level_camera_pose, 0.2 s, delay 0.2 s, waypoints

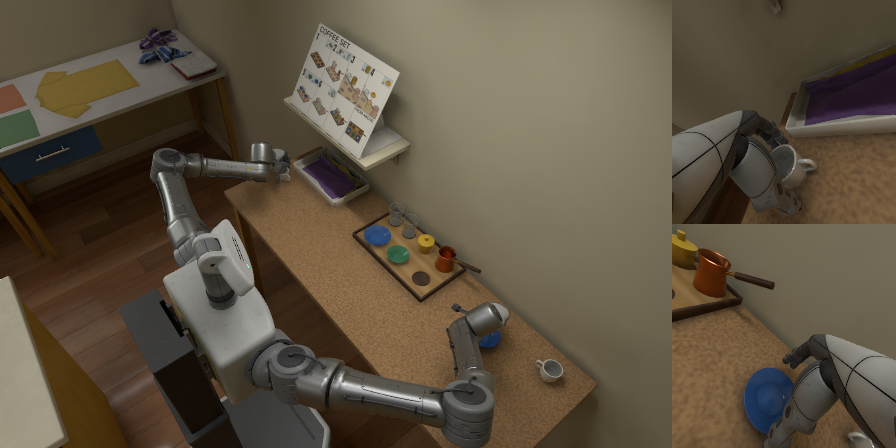R 443 1313 765, 1 100 1, 69 -1 72, 104, tips 9 -10 133, 25 111 135, 7 112 135, -11 44 71. L -240 1320 1500, 2 100 7, -28 7 -96, 73, tips 11 -6 134, 26 -95 135, 7 -96 135, -10 -44 71. Base. Camera 1360, -1 74 68, 100 1 0
R611828441501600501569499572104t500500500i500500500m500500500r500500500 L440830625502600507472507404073t500500500i500500500m500500500r500500500 B500500500

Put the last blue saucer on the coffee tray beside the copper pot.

R611829441501600501570498571104i500501500m500500501r500500499 L440830625502600507471507405068t500497500i500503500m500504500
